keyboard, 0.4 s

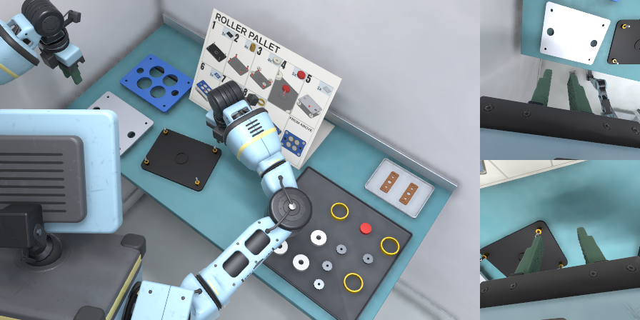R -49 1138 702, 0 100 1, 80 0 -60, 53. L -454 979 818, 0 100 1, 79 1 -61, 27. Base. Camera 1231, -2 87 50, 100 2 0

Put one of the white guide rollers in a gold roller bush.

R> d71 s48 q1
